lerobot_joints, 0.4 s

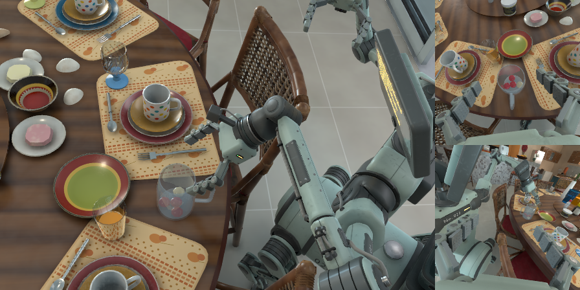R joints 66 35 -14 110 -46 90 -19, 371 -72 284, -31 90 -30, 95 32 -2, 116. L joints 19 128 13 134 -84 83 89, 414 391 178, 49 47 -74, 69 -72 0, 116. Torso joints 175. Camera 103 805 980, 30 -50 -81, -76 -64 11
{"right_j1.pos": 66.1, "right_j2.pos": 35.4, "right_j3.pos": -14.0, "right_j4.pos": 110.0, "right_j5.pos": -45.9, "right_j6.pos": 89.6, "right_j7.pos": -19.1, "right_grip.pos": 100, "left_j1.pos": 18.5, "left_j2.pos": 128.4, "left_j3.pos": 12.6, "left_j4.pos": 134.5, "left_j5.pos": -83.8, "left_j6.pos": 82.9, "left_j7.pos": 88.9, "left_grip.pos": 100, "t1.pos": 174.6}

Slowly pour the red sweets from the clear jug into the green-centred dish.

{"right_j1.pos": 67.6, "right_j2.pos": 35.0, "right_j3.pos": -14.1, "right_j4.pos": 109.2, "right_j5.pos": -45.8, "right_j6.pos": 89.8, "right_j7.pos": -18.3, "right_grip.pos": 100, "left_j1.pos": 18.7, "left_j2.pos": 128.7, "left_j3.pos": 13.5, "left_j4.pos": 133.4, "left_j5.pos": -82.7, "left_j6.pos": 83.6, "left_j7.pos": 87.8, "left_grip.pos": 100, "t1.pos": 133.3}
